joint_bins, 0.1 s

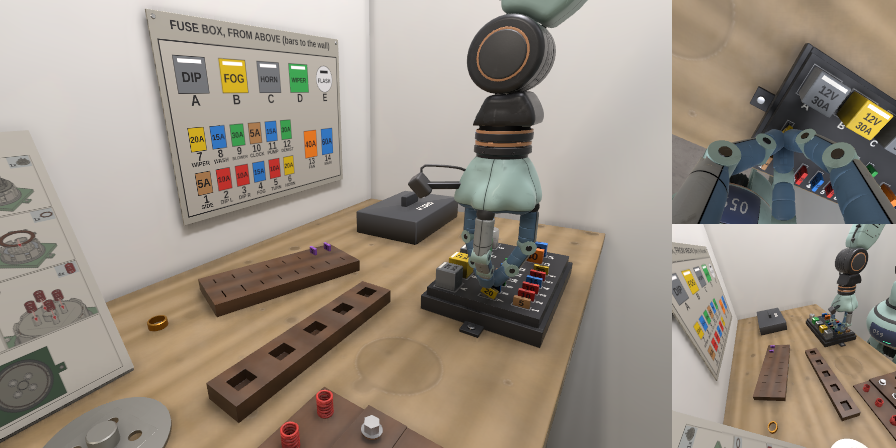R joints 8 9 137 3 26 91, 302 -47 68, 0 0 -100, -21 -98 0, 0, tips 0 -7 147, 6 3 148, -7 4 147. Torso joints 273. Base. Camera 278 412 282, 44 -84 -31, -89 -45 -4

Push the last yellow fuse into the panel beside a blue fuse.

128 130 128 128 126 128 0 128 128 128 128 128 128 128 128 128 128 128 128 128
